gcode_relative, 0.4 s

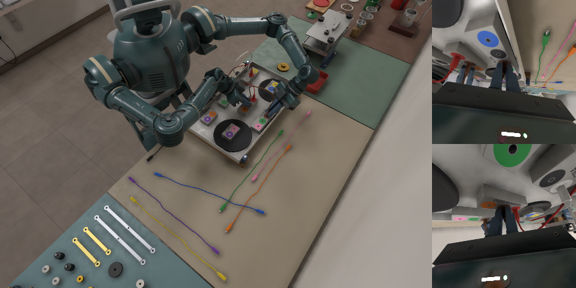R 329 221 78, 39 54 -75, -82 58 0, 9. L 433 249 79, -21 -59 -78, 94 -34 0, 9. Base. Camera 779 -360 924, -39 34 -86, 67 74 0

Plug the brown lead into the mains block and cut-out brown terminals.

T1 G91 G1 X1.2 Y0.1 Z9.0 A1.1 B-0.5 C-0.2 S0.1
T2 G91 G1 X-0.7 Y0.4 Z9.6 A-0.8 B0.0 C-0.1 S0.2
